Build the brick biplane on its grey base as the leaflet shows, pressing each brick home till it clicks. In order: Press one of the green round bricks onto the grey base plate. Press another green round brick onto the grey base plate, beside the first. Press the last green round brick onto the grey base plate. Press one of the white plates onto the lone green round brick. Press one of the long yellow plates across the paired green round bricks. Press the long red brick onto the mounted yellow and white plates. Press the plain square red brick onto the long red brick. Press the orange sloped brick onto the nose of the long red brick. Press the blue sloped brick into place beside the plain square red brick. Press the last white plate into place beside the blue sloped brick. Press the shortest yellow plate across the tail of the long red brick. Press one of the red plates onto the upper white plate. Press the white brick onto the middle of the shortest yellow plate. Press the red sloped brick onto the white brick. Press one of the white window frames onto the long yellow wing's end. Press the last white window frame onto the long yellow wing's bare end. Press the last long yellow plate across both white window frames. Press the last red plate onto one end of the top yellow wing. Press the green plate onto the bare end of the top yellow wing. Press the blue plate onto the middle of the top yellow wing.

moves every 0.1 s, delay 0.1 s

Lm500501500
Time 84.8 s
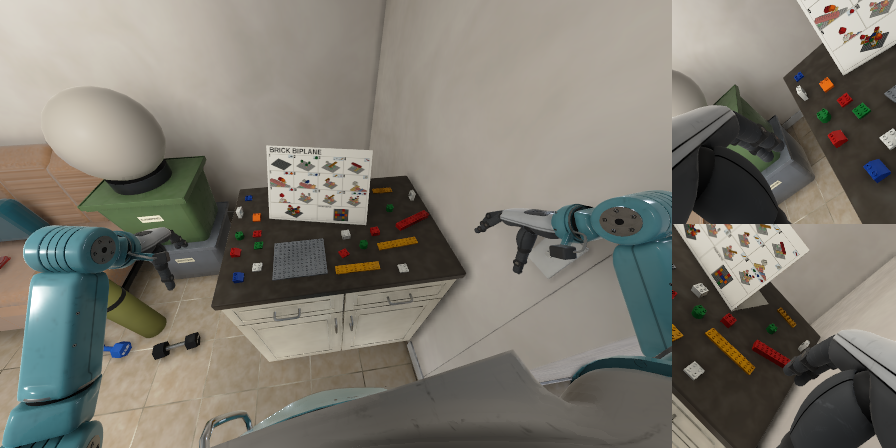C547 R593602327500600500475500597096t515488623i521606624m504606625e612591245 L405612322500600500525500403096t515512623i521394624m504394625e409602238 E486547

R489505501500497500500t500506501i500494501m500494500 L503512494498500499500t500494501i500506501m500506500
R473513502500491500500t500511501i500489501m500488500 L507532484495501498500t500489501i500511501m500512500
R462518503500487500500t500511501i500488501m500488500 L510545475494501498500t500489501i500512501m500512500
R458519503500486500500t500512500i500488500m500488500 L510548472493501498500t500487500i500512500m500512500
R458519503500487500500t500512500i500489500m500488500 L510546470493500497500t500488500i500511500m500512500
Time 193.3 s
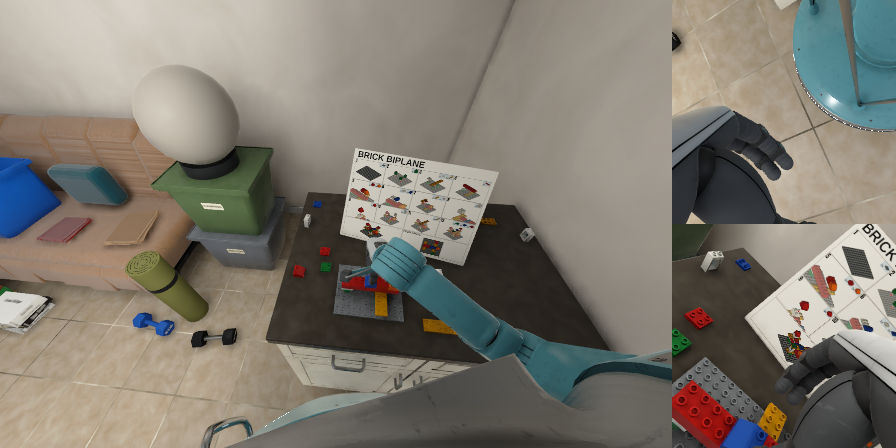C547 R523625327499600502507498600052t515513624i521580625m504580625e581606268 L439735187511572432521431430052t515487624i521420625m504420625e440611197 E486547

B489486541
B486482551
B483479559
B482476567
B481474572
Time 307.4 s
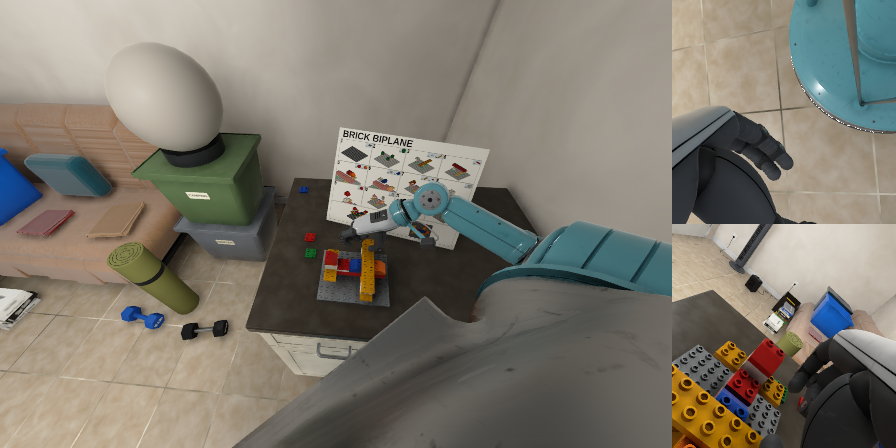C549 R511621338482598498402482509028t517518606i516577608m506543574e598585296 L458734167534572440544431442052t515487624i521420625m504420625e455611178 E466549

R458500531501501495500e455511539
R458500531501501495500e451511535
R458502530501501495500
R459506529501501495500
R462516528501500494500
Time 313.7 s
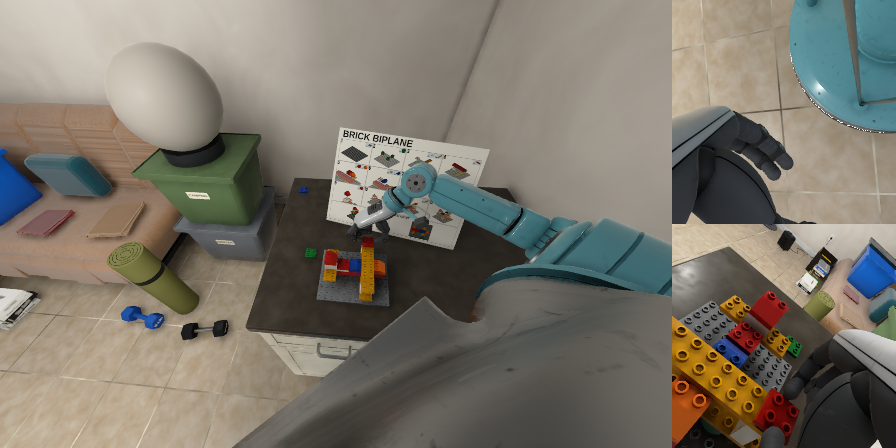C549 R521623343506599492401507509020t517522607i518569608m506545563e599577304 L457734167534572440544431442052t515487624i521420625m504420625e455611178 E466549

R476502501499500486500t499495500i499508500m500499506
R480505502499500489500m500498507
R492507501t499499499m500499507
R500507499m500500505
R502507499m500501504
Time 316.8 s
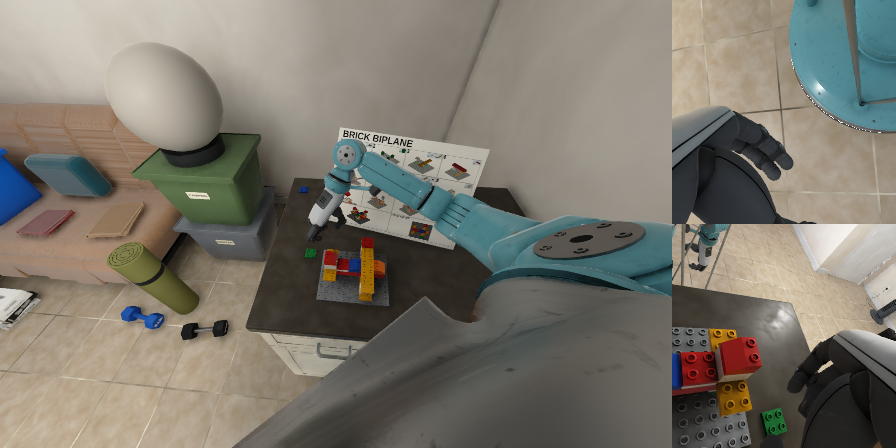C549 R493619345510599504425511435028t516517606i517576608m506544574e560582325 L457734167534572440544431442052t515487624i521420625m504420625e455611178 E466549

R484508502499482502500
R485510501499482502500
R486512501499482502500
R487514501498482502500
R489515501498482502500
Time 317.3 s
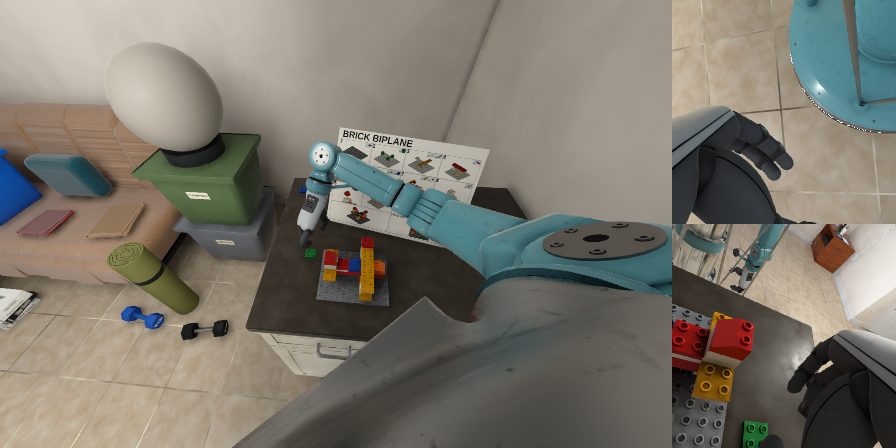C549 R484624346505600504450506414028t516517606i517576608m506544574e546580327 L458734167534572440544431442052t515487624i521420625m504420625e455611178 E466549

R491516501498482502500
R492517501498482502500
R494518501498482502500
R496519501499482501500
R498519501499484501500
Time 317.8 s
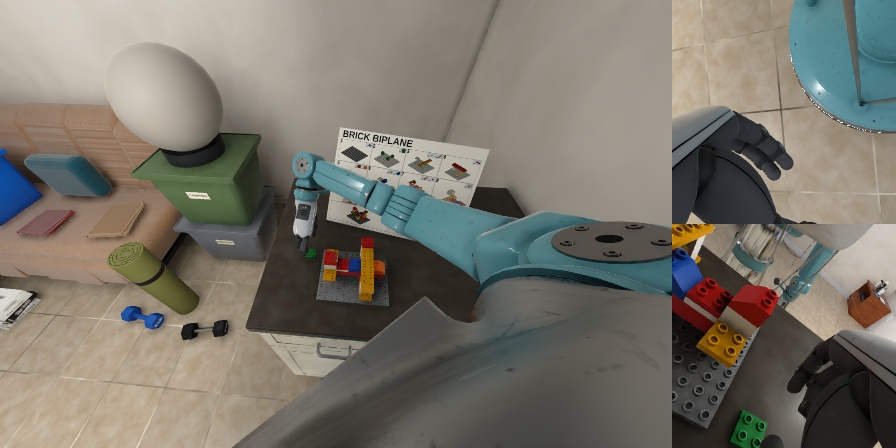C549 R480633346501600501481501402028t516517606i517576608m506544574e533578326 L458734167534572440544431442052t515487624i521420625m504420625e455611178 E466549

R499512500499490501500
hold
hold
hold
R500512500
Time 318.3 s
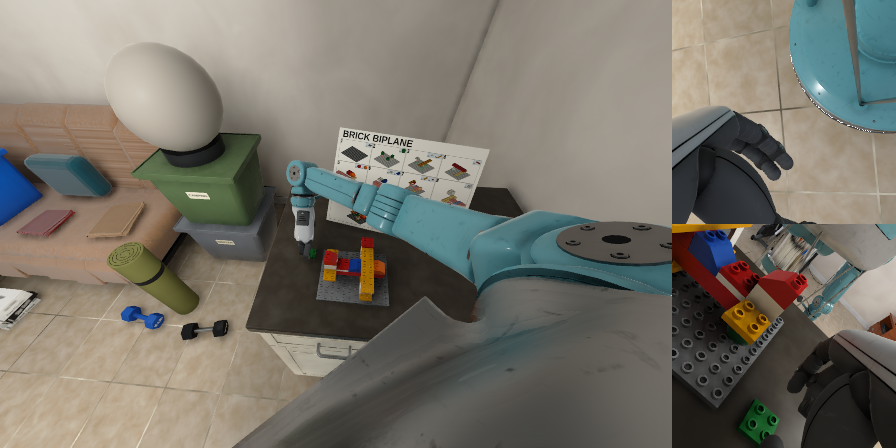C549 R480637346500600500493500400028t516517606i517576608m506544574e529577326 L457734167534572440544431442052t515487624i521420625m504420625e455611178 E466549

R500522500
R500522500501500500500
R500515501
R500508500
R500502500
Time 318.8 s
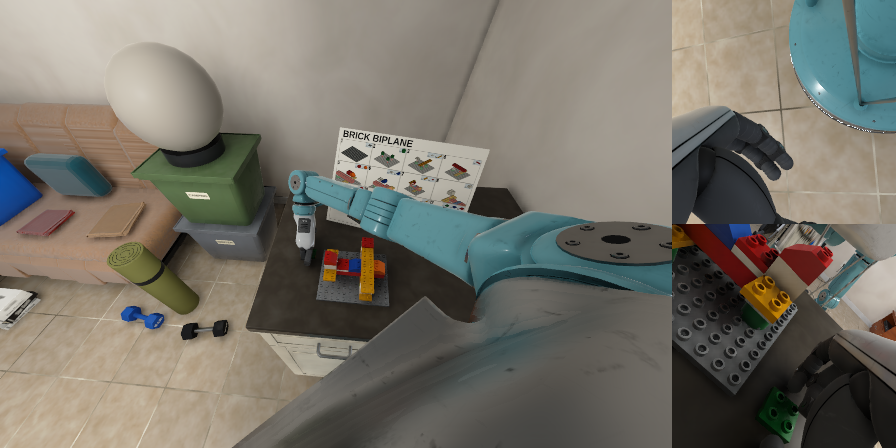C549 R480645346500600500493500400028t516517606i517576607m506544574e525577324 L457734167534572440544431442052t515487624i521420625m504420625e455611178 E466549

hold
Ri499500501
Rt500503500i499497501
Rt501508500i500492501
Rt501512500i501488501
hold
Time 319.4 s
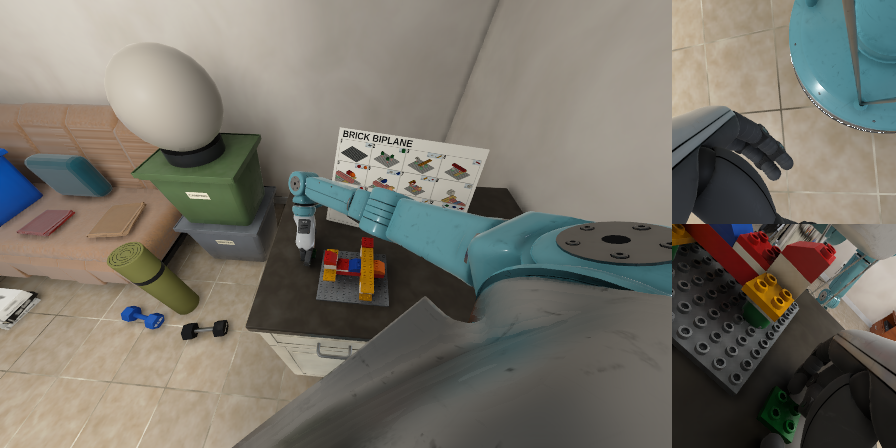C549 R480645346500600501493500400021t516522606i517572608m506544574e525577324 L457734167534572440544431442052t515487624i521420625m504420625e455611178 E466549

Ri501495500
Rt500496499i501498499
Rt500499498i501494497m500500497
Rt500504497i501491496
R500499500500501500500t500507498m500500497
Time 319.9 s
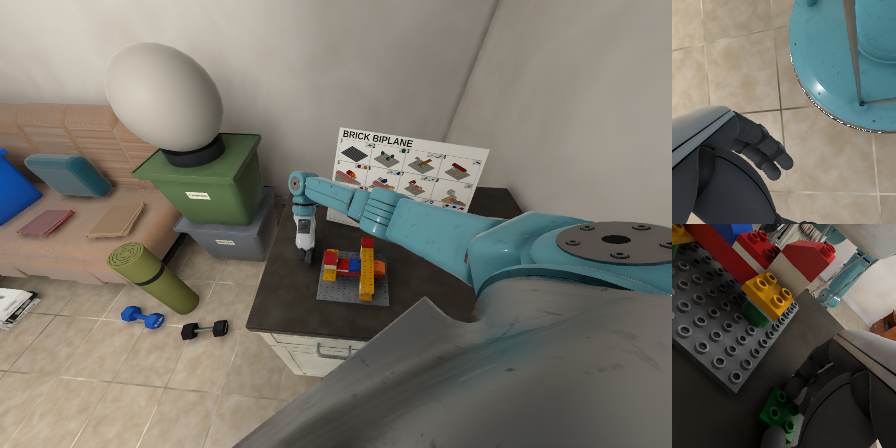C549 R480646346500600501492501400017t517523606i518566607m506544573e525578324 L458734167534572440544431442052t515487624i521420625m504420625e455611178 E466549

R500491500500504500500t501510497i502491497m500500497
R500482500500508500500i502490497m500500497
R502475499500513500500m500500497
R504471497499517500500i501489496m500500497
R507471494499519500500
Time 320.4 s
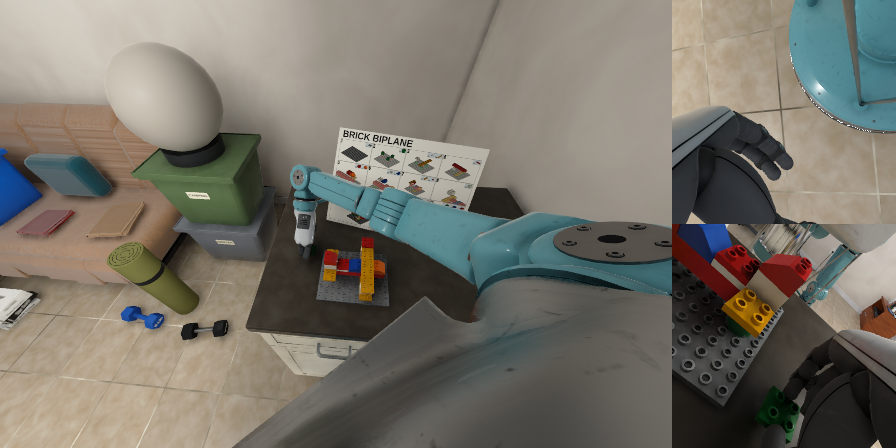C549 R480638346500600501478501402016t517525607i518567608m506544568e536580325 L458734167534572440544431442052t515487624i521420625m504420625e455611178 E466549

R509472492500519500500m500500497
R512474489500519500500
R513475487499519500500i502489495m500500497
R515478486499519500500
R517481485499519500500
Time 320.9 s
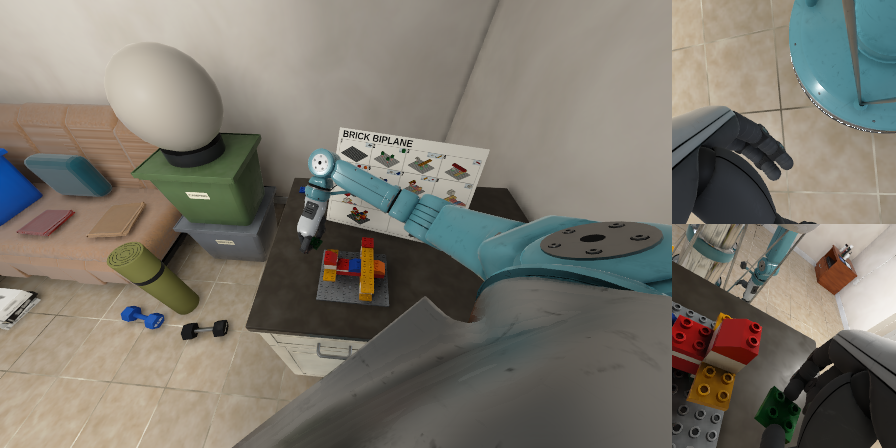C549 R486623341500600501446501416016t518525607i517567608m506544564e555584324 L458734167534572440544431442052t515487624i521420625m504420625e455611178 E466549

R519485483499519500500m500501499
R520488481499519500500
R521491480500519500500
R522494480500519500500e544495484
R522497480499519501500e544493482
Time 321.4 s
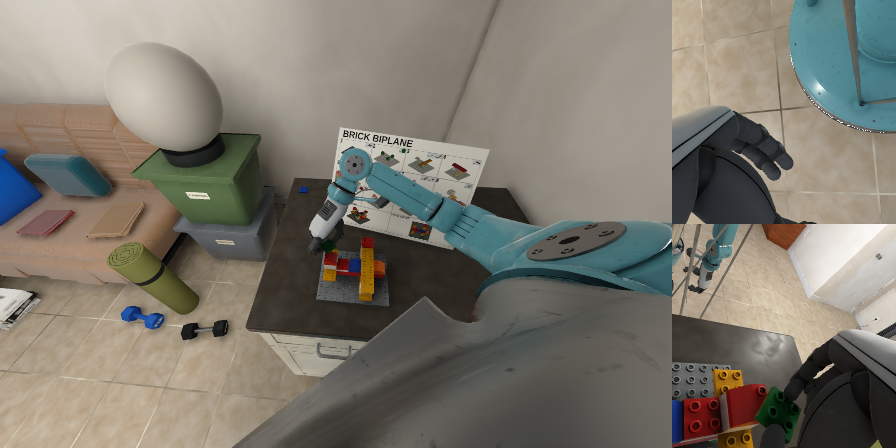C549 R496616331501600501420501440016t518525607i517567608m506545563e577585316 L458734167534572440544431442052t515487624i521420625m504420625e455611178 E466549

R523499480499519501500e542492479
R523500479500519500500
R522500479500519500500
R522501480499519500500
R522501480499519500500
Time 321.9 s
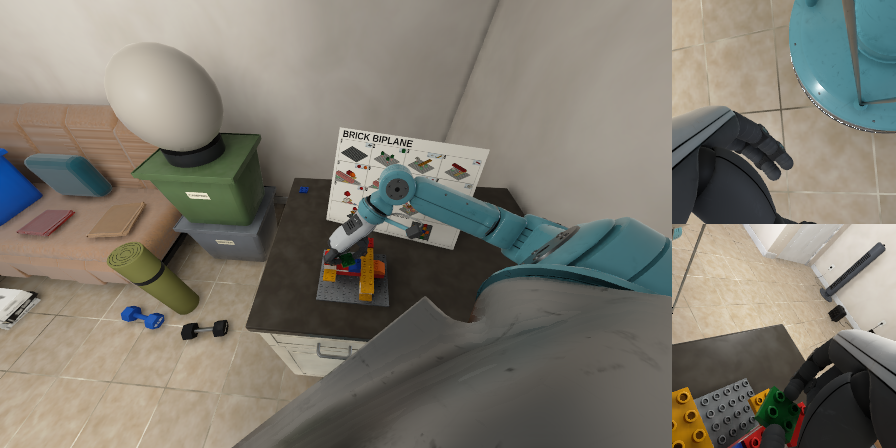C549 R508616320500600501404500471016t518525607i517567608m506545563e598578305 L458734167534572440544431442052t515487624i521420625m504420625e455611178 E466549

R522504480500519500500e531487468
R520508480500518500500
R516516485499517500500
R510522491499515500500
R505517496500509499500
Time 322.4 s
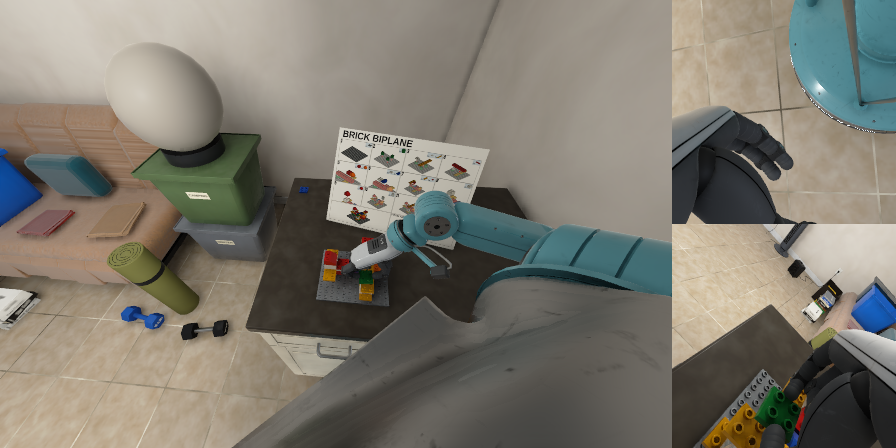C549 R518621311500600500400500504016t518525607i517567608m506545563e609577287 L457734167534572440544431442052t515487624i521420625m504420625e455611178 E466549

hold
hold
R500500500500500500500
hold
hold
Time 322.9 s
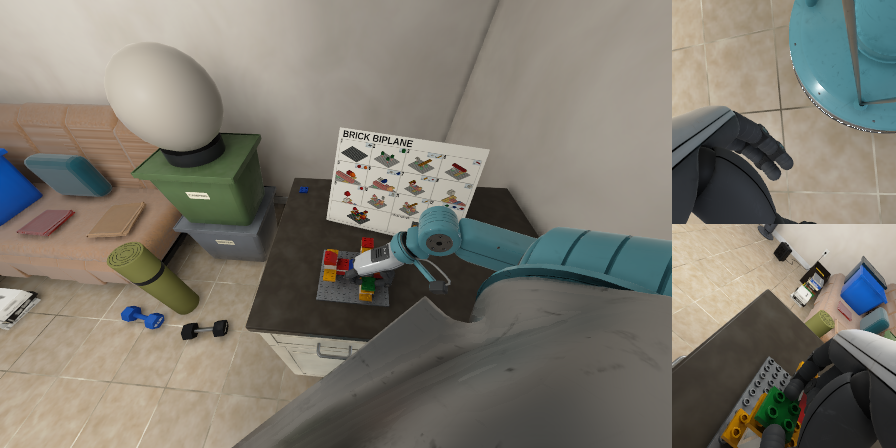C549 R519623311500600500400500509016t518525607i517567608m506545563e609578285 L458734167534572440544431442052t515487624i521420625m504420625e455611178 E466549

R500501500500499500500
R499503501500497500500
R499506501
R500508501
R500505500
Rt498508497
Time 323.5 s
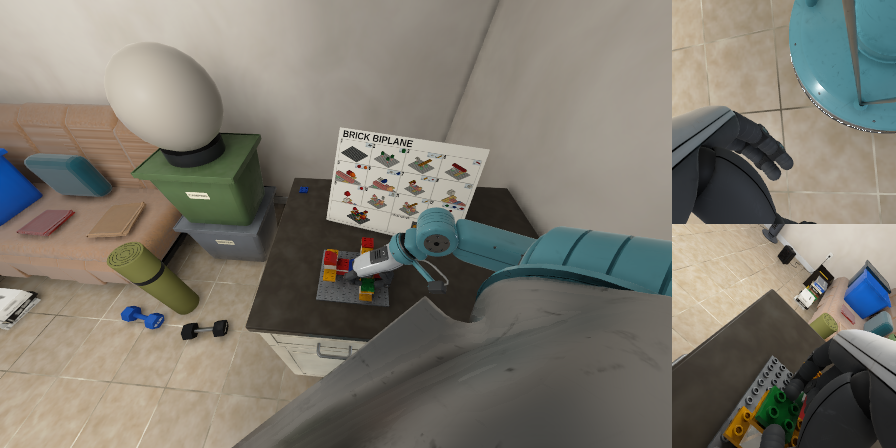C549 R518625311500600500400500507016t518525607i517567608m506545563e609578285 L458734167534572440544431442052t515487624i521420625m504420625e455611178 E466549

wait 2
R500501500t499504498i501494498
R500500500500500500500t501500500i500499500
Rt500499500i500501500
R500499500t500498500i500502500
R500495499t500497500i500503500
R499490499t500496500i500503500
R493493500500500495500t498493500i499508500m500499504
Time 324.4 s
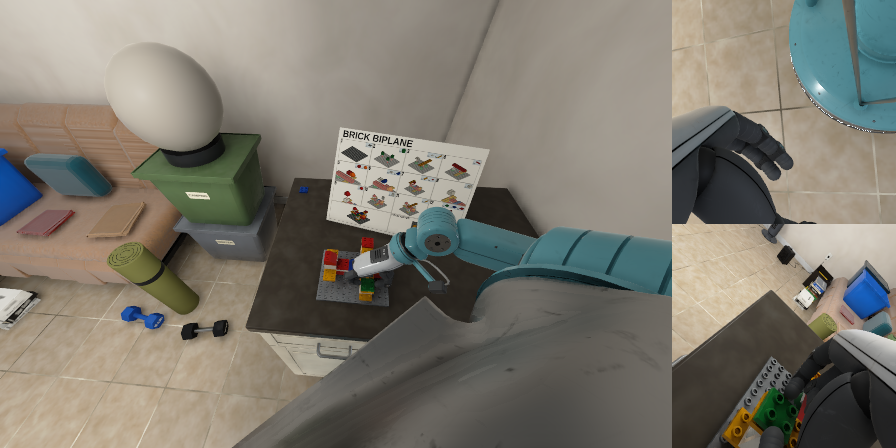C549 R518623311500600500400500507021t518522607i517570608m506545563e609577286 L458734167534572440544431442052t515487624i521420625m504420625e455611178 E466549

R486499501499500489500t499496499i499507499m500499506
R483502501499500487500t499498499
R484503501499500487500m500500506
R490505500500500492500m500500506
R496507500500500497500
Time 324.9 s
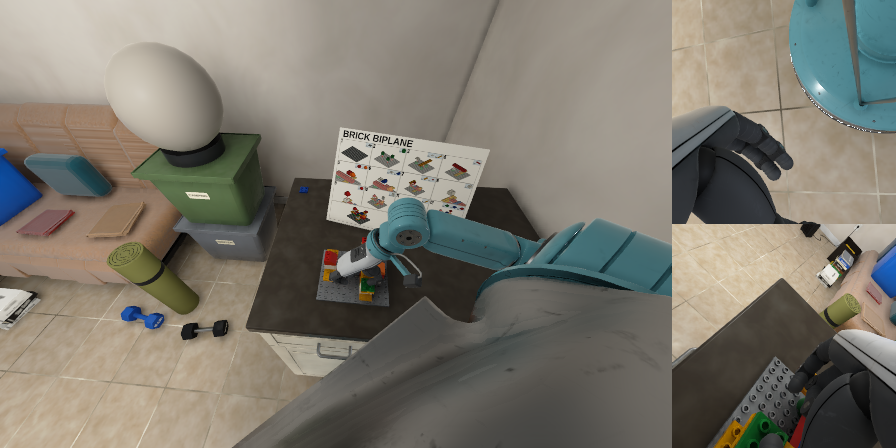C549 R512624311519598499402519507028t517518606i516577607m506544571e596586299 L458734167534572440544431442052t515487624i521420625m504420625e455611178 E466549

R500507499
R501507500m500500501
R501508500t499500500
R501509500
R501511500
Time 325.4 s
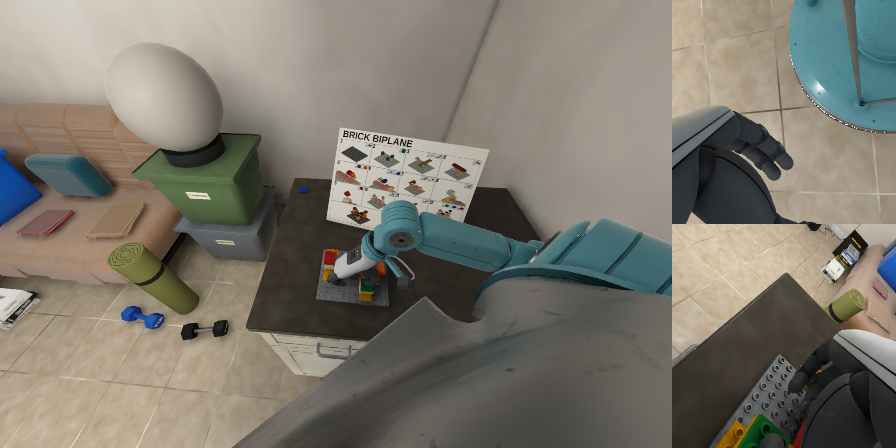C549 R512626311520598499402520507028t516518606i516577607m506544574e595586299 L458734168534572440544431442052t515487624i521420625m504420625e455611179 E466549

R501513500
hold
Rt500499501
hold
hold
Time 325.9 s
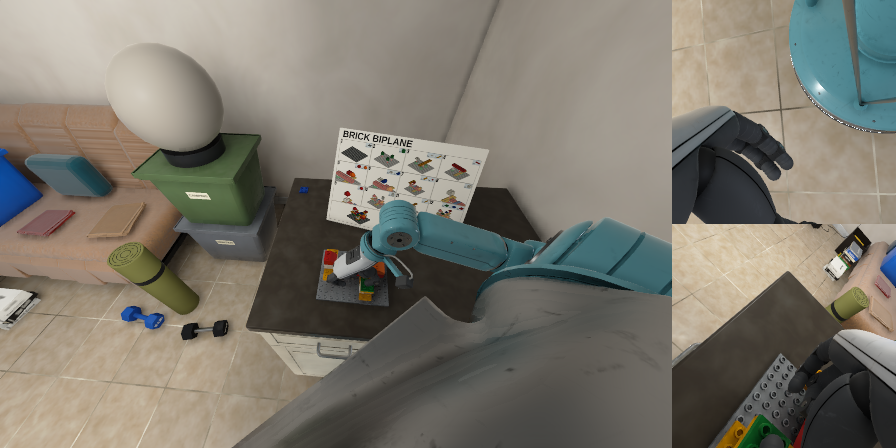C548 R512626311522598499403522507028t516517606i516577607m506544574e594587300 L458734168534573440544431442052t515487624i521420625m504420625e455611179 E466549

R501506499500500501500
R501498499
R500491500t499500500
R500484500
R500476500
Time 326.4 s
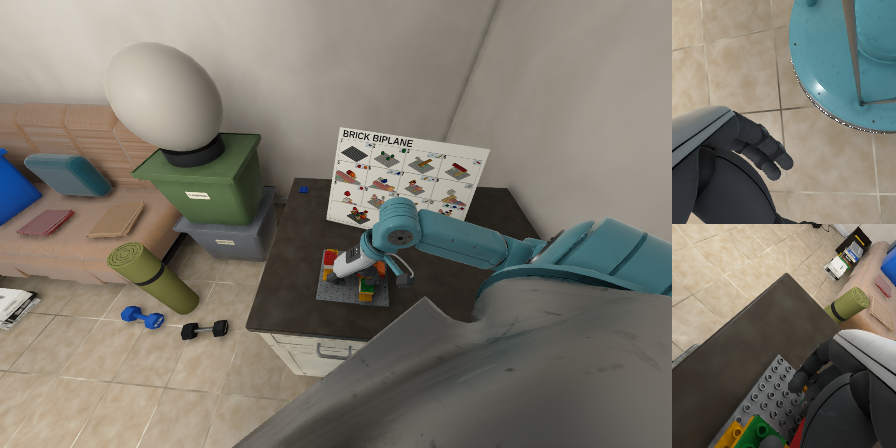C549 R512623311522598499403522507028t516517607i516577607m506544574e594586300 L458734167534572440544431442052t515487624i521420625m504420625e455611178 E466549

R499469503500501501500t501500500
R500466512500505502500
R502467521500509504500e500491509
R503477529501512507500e505494500
R502489534501514508500
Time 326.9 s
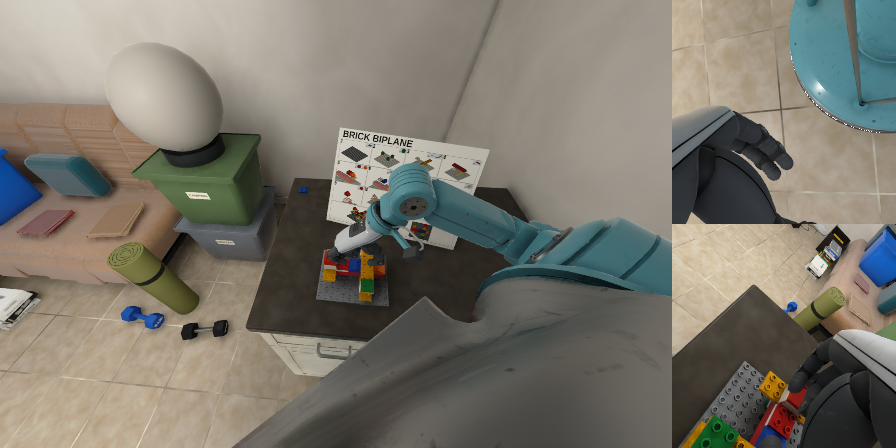C549 R512607319515599498403515518028t517517607i516577607m506544574e594582305 L457734167534572440544431442052t515487624i521420625m504420625e455611178 E466549

R503498537502515508500
R503500537503515508500
R502500534503514507500
R501500529503512506500
R501501518502508503500
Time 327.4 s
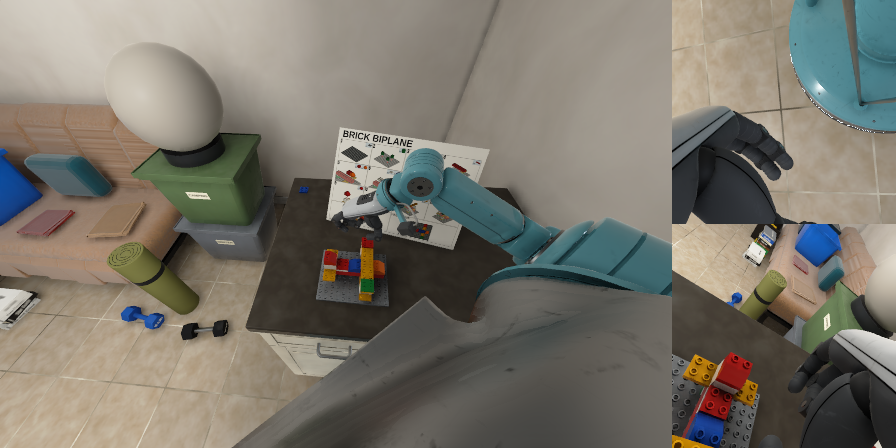C549 R513606337501600499409501542028t517517607i516577607m506544574e596583302 L458734167534572440544431442052t515487624i521420625m504420625e455611178 E466549

R501501507501503501500
R500500501
hold
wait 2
B499504501
B497516505
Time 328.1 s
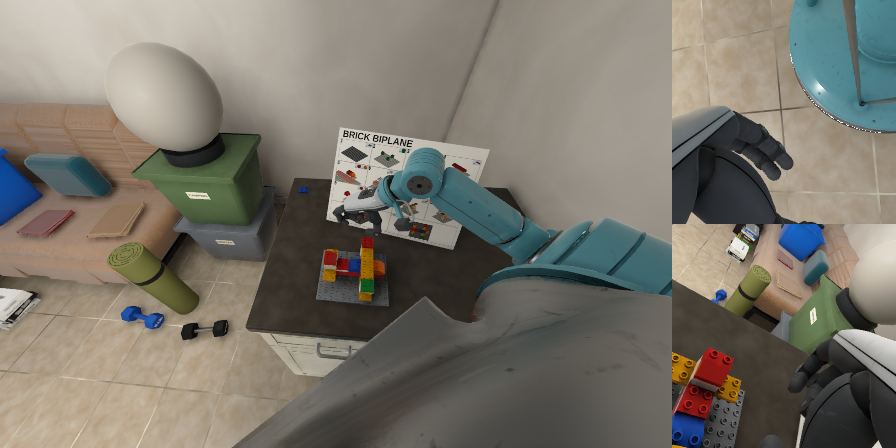C549 R513606339500600500411500545028t517517607i516577607m506544574e595583301 L457734167534572440544431442052t515487624i521420625m504420625e455611178 E466549

B494532510
B492544513
B492548514
B493544513
B494533510
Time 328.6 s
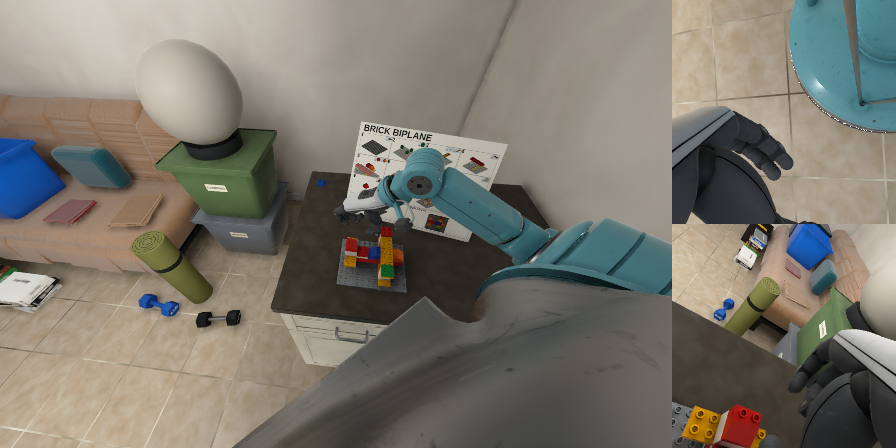C548 R513606339500600500411500545028t517517607i516577607m506544574e594584301 L458734168534572440544431442052t515487624i521420625m504420625e454611177 E466549

B497517505
B505503502
B520497505
B536497509
B546498512
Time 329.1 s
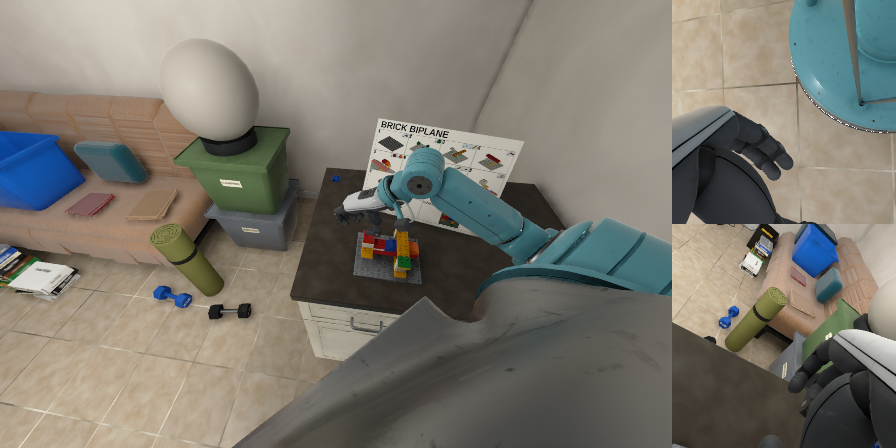C548 R512606339500600501411500545028t517517607i516577607m506544574e593584305 L457734168534573440544432442052t515487624i521420625m504420625e453611181 E465549

B548499513
B542499512
B529500508
B512500503
hold
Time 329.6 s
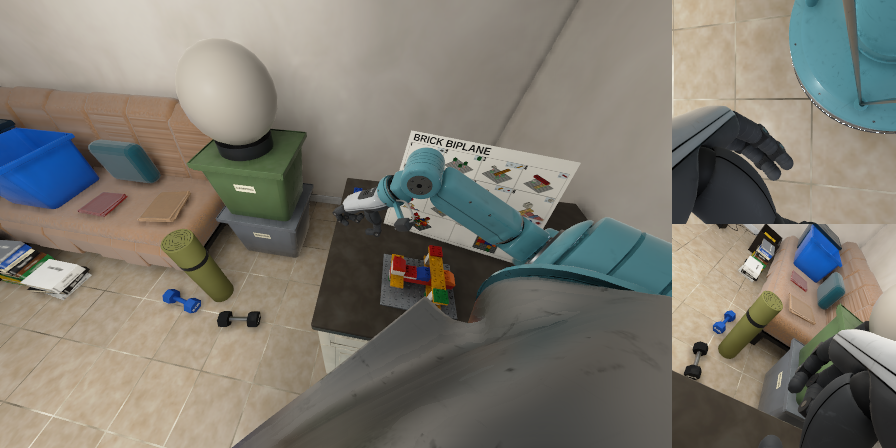C549 R513607338500600500411500545028t517517607i516577607m506544574e596583300 L458734167534572440544431442052t515487624i521420625m504420625e455611177 E466549

hold
hold
hold
hold
hold
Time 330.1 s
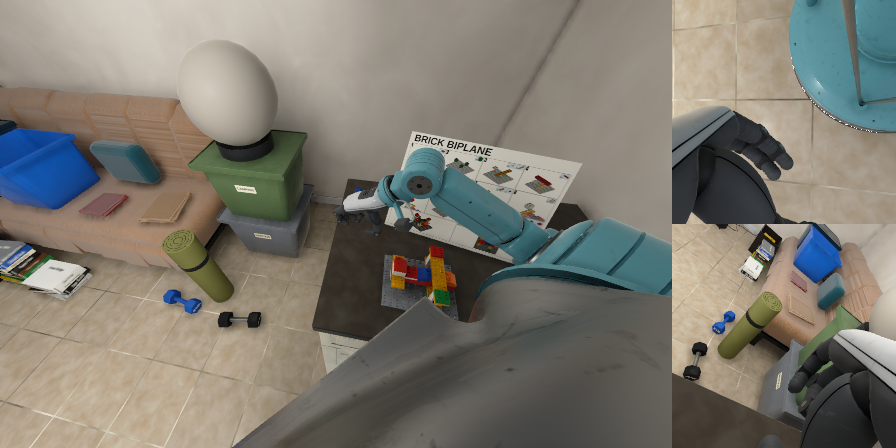C549 R513606339500600500411500545028t517517607i516577607m506544574e596583301 L458734167534572440544431442052t515487624i521420625m504420625e455611178 E466549

hold
hold
R501492514500506500500
R504486528499513500500
R505489541499516501500
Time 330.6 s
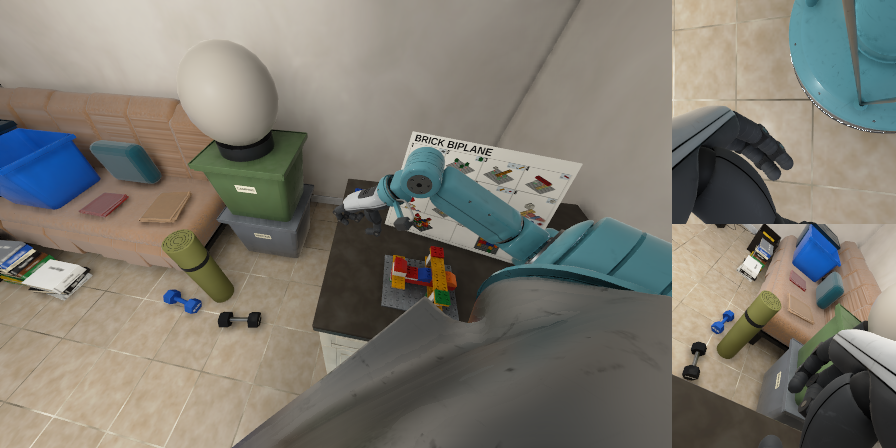C549 R513605341500600500412500547029t517517607i516577607m506544574e595583302 L458734167534572440544431442052t515487624i521420625m504420625e455611178 E466549

R506496547499517501500
R506499549499518501500
R506500550499519501500
R506500550500518501500
R506500550500518501500
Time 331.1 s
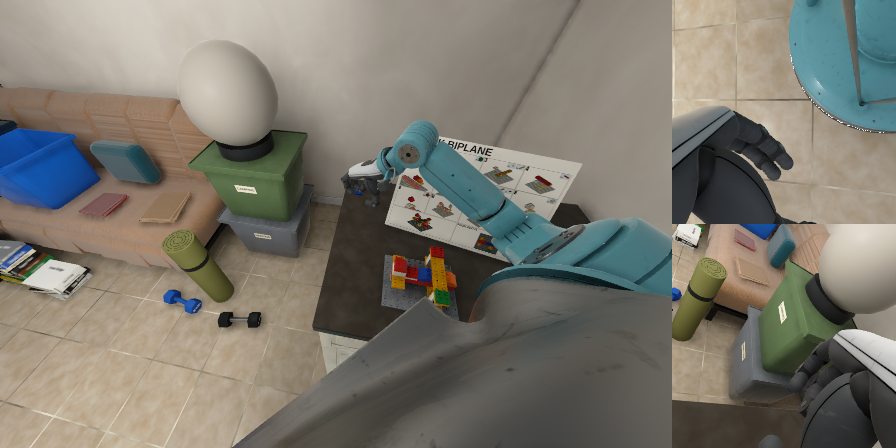C549 R516602364498600498431501573029t517517607i516577607m506544574e588582311 L458734167534572440544431442052t515487624i521420625m504420625e455611178 E466549

R506502549500518501500
R506504549500518501500
R506508549501518501500
R506513548501518501500
R506520545500518501500
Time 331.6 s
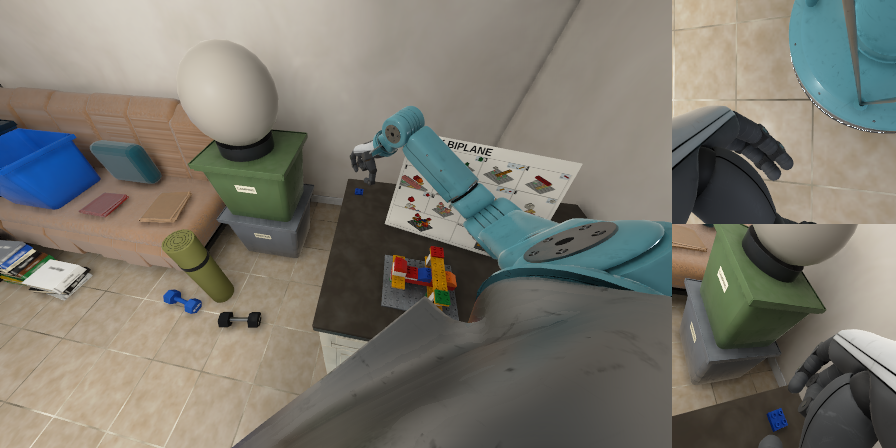C549 R519605393495600497461501592029t517517607i516577607m506544574e574581321 L458734167534572440544431442052t515487624i521420625m504420625e455611178 E466549

R506525542500519501500
R505530539501519501500
R504535535501518500500
R504540529501518500500
R503544522501518501500
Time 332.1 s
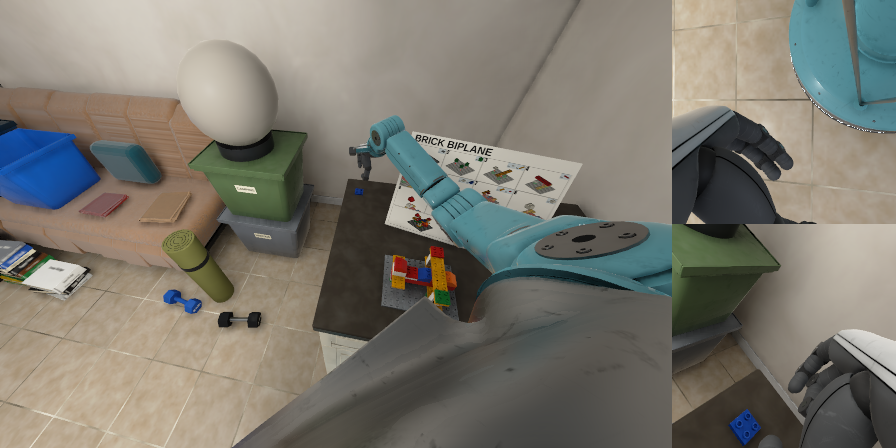C549 R522620414493600498494502600029t517517607i516577607m506544574e558580326 L457734167534572440544431442052t515487624i521420625m504420625e455611178 E466549

R502544514502516501500
R501540507502513501500
R500525503501508500500
hold
R500501500
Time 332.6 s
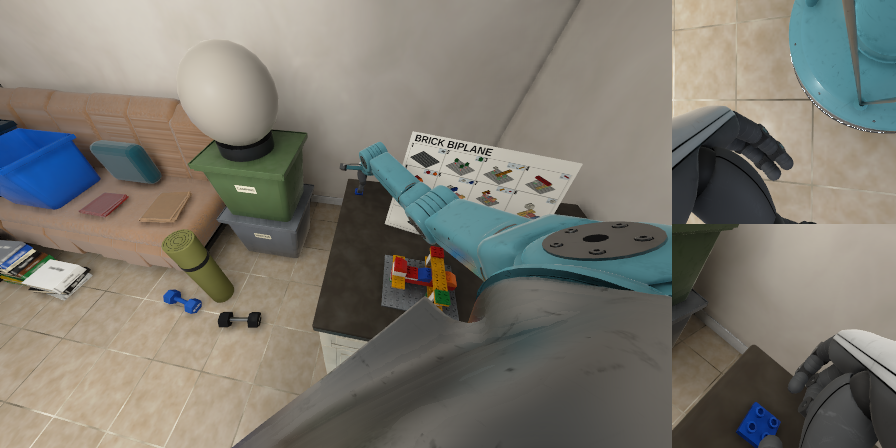C549 R522637419491600501516501599029t517517607i516577607m506544574e549580327 L458734167534572440544431442052t515487624i521420625m504420625e455611178 E466549

hold
hold
hold
R500511499501501500500
R499521499
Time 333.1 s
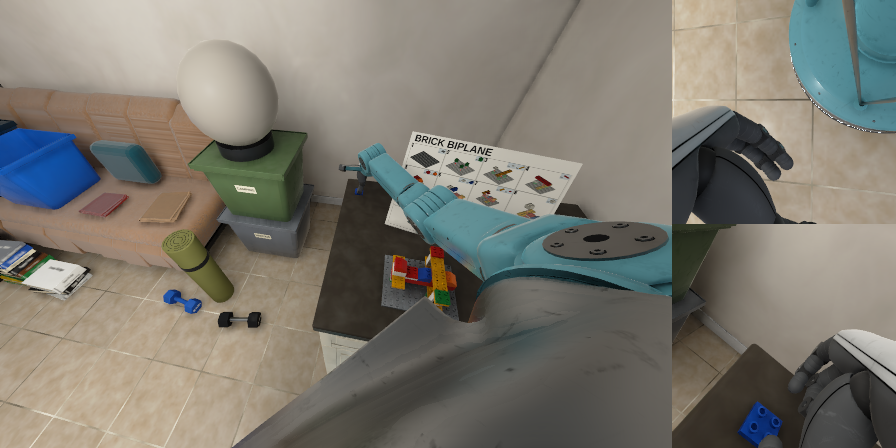C549 R523639419491600502517500599029t517517607i516577607m506544574e549580327 L458734167534572440544431442052t515487624i521420625m504420625e455611178 E466549

R499522499500501500500
R499514500
R500508500
hold
hold
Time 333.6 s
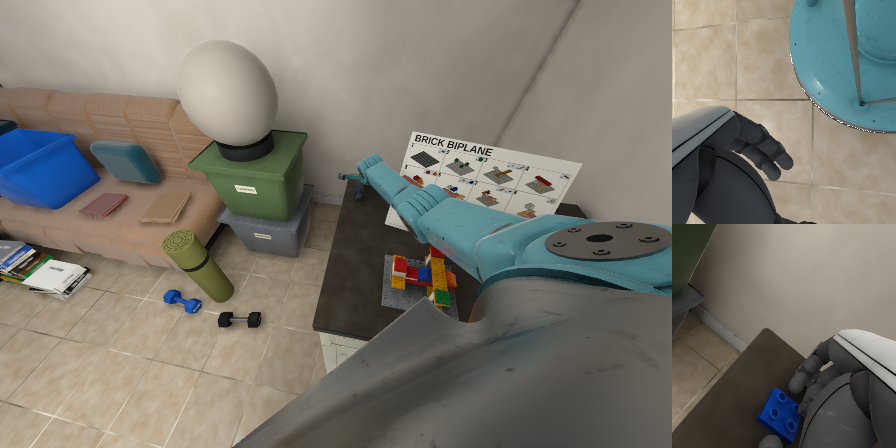C549 R522645419491600502518500598028t517517607i516577607m506544574e545580327 L458734167534572440544431442052t515487624i521420625m504420625e455611178 E466549

hold
Rt500506499i500495500
Rt501512500i501489501
Rt501512500i501488501
Ri501495500
Rt500499500
Rt500497499i501496498m500500499
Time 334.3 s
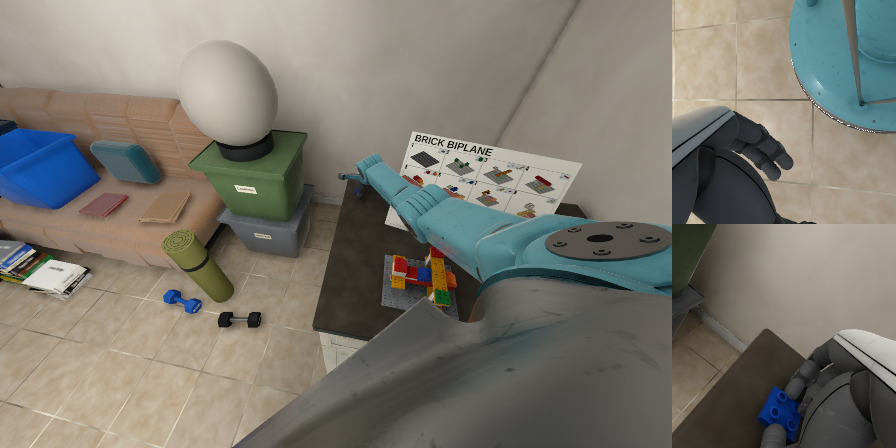C549 R522645419491600502518500598015t517526607i517569608m506544574e545580327 L458734167534572440544431442052t515487624i521420625m504420625e455611178 E466549

Rt499501498i501492496m500500497
R500501499t500505498i502490496
R500495499500499500500t500506498i501493497m500500497
R501486500500496500500t501509497i502489497m500500497
R502473497500492500500m500500497
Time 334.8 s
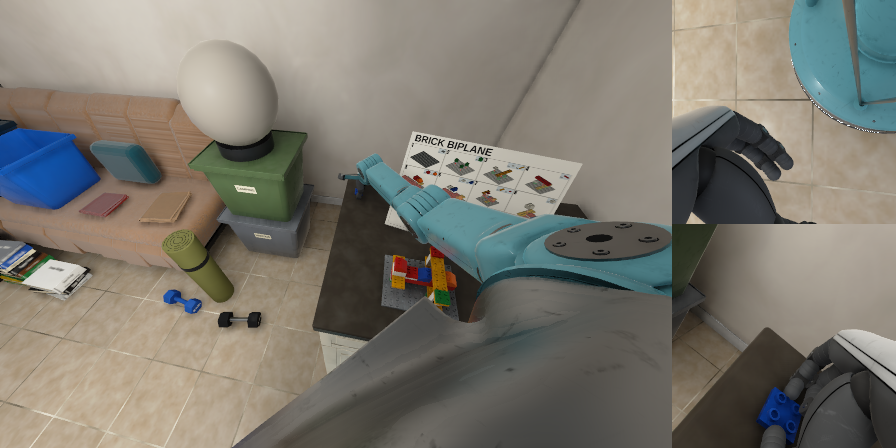C549 R522644419491600502516500599016t517524607i518567607m506544571e547581326 L458734167534572440544431442052t515487624i521420625m504420625e455611178 E466549

R505462490500487500500m500500497
R509457480500483501500t500509496i501489495m500500497
R513459471500481501500
R516467463500480500500m500500497
R518476457499480500500
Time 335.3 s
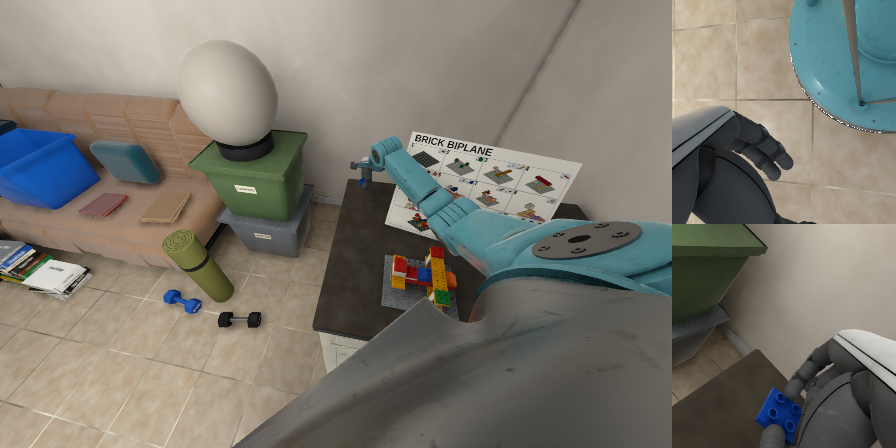C549 R526625409491600500490499599016t518525607i517566608m506544566e569585319 L458734167534572440544431442052t515487624i521420625m504420625e455611178 E466549

R520484453499480500500
R521492451499480500500m500501498
R521497450499480500500
R521499450499480501500
R521500450499480501500
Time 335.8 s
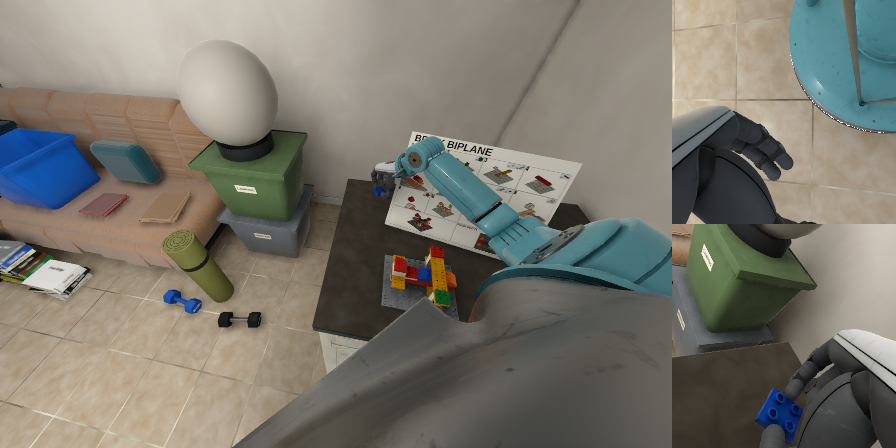C549 R537619384492600497455499589016t518525607i517566608m506545563e595582304 L457734167534572440544431442052t515487624i521420625m504420625e455611178 E466549

R521500450499480500500
R521500450499481500500
R521500451499481500500
R522501451499480500500
R522501451499480500500
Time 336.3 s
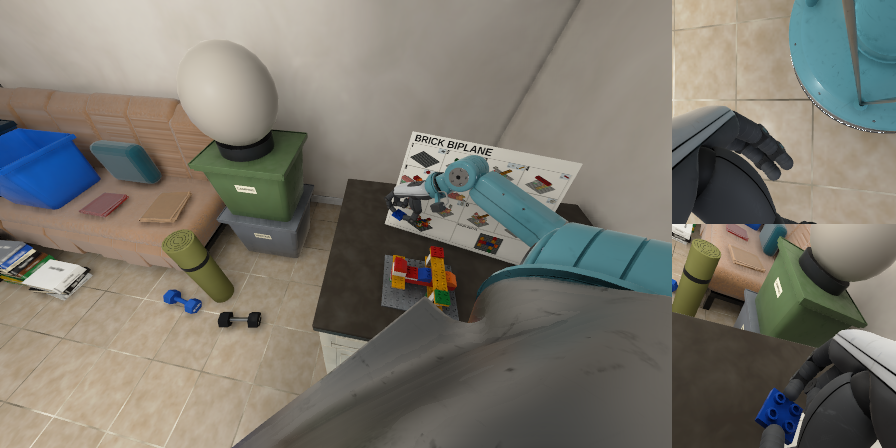C549 R548619358494600494427499568016t518525607i517566608m506545563e609578284 L458734167534572440544431442052t515487624i521420625m504420625e455611178 E466549

R522501450499481500500
R522500450499481500500
R522500450499481500500
R522501451499480500500
R519506457499482500500
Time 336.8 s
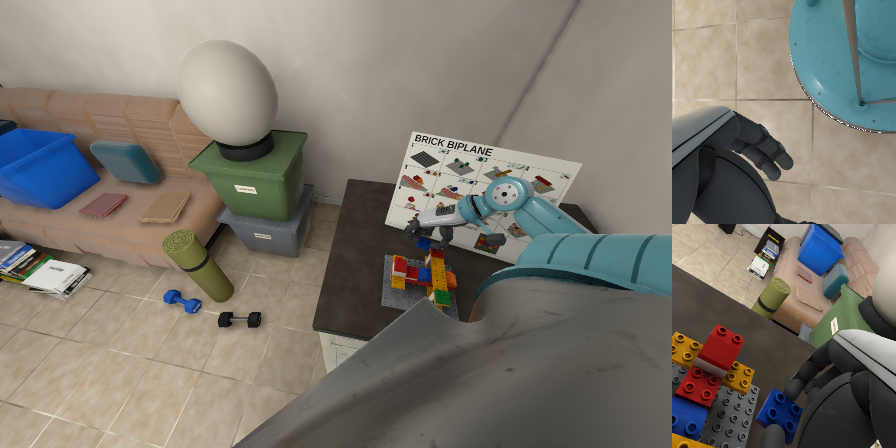C549 R558619334496600492409500541016t518525607i517566608m506545563e613577266 L458734167534572440544431442052t515487624i521420625m504420625e455611178 E466549

R515513467500485500500
R509515480500490500500e495506484
R504509492e495507494
hold
hold
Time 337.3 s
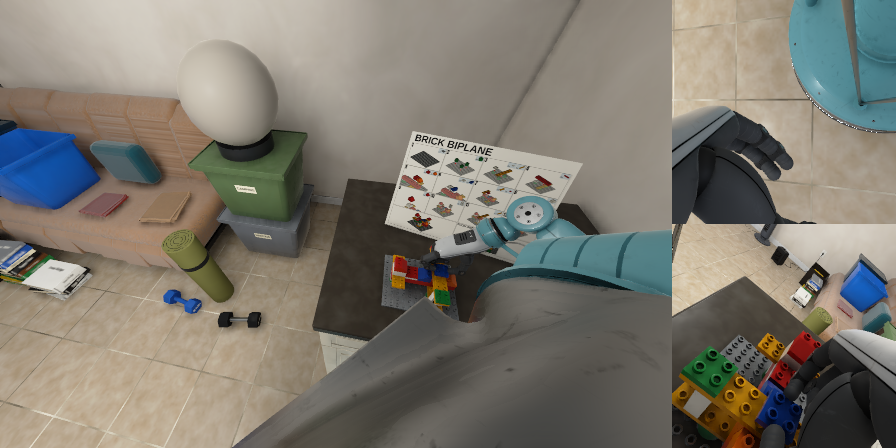C549 R565623319498600492402500520016t518525607i517566608m506545563e612577255 L458734167534572440544431442052t515487624i521420625m504420625e455611178 E466549

R500500500
R500501500
R499502499500499500500
R499504500
R499507500
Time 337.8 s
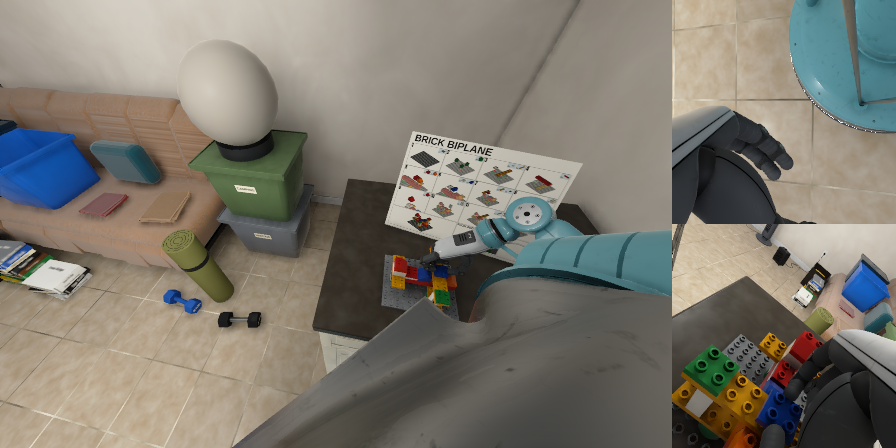C549 R564624319498600492402500519016t518525607i517566608m506545563e612577255 L458734167534572440544431442052t515487624i521420625m504420625e455611178 E466549

R500507500
hold
R500503500
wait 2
R500502500t500505498i501494498
R500500500t500500501i500499500
Rt500499500i500501500
R500499500t500498500i500502500
R500494500t500497500i500503500
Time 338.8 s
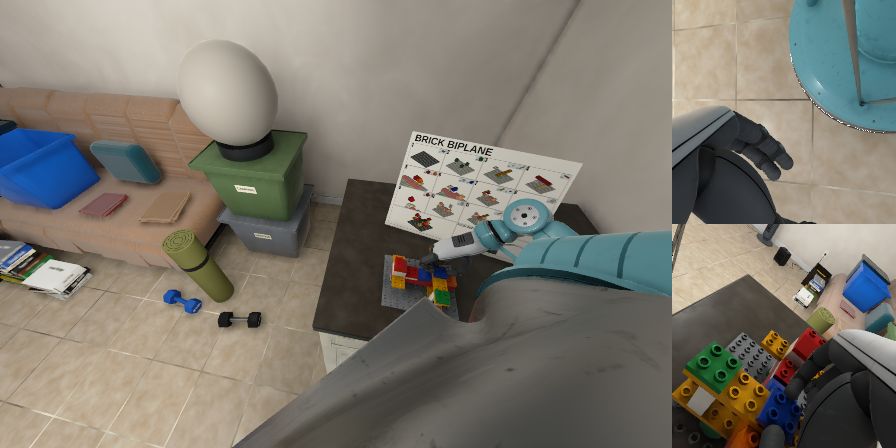C549 R564625319498600492402500519018t518524607i517568608m506545563e612577255 L458734167534572440544431442052t515487624i521420625m504420625e455611178 E466549

R501490500t500496500i500503500
R507493498501500506500t498493500i499508500m500499504
R514499497502500513500t499496499m500498507
R518503496502500516500t499498499i499505499m500498508
R517504496503500515500m500500506
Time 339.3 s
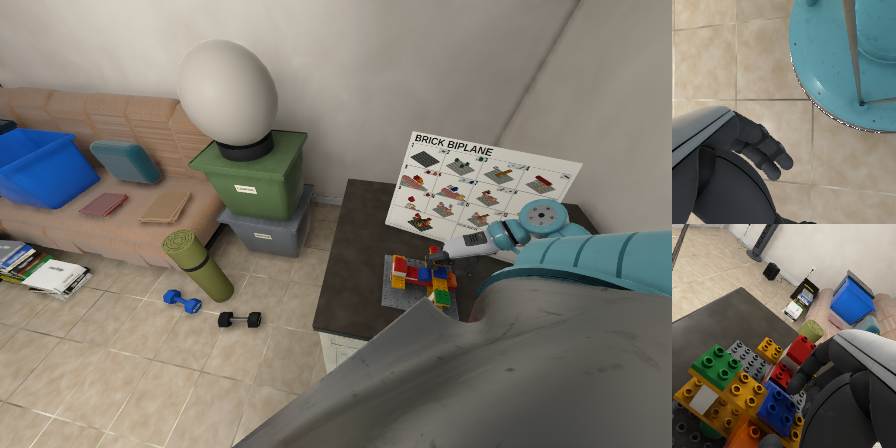C549 R569623318483598494403485519027t517517607i516576608m506543569e610579251 L458734167534572440544431442052t515487624i521420625m504420625e455611178 E466549

R510506497502500509500m500501505
R503508499
R500508500
R499507500
R499508500i500500501
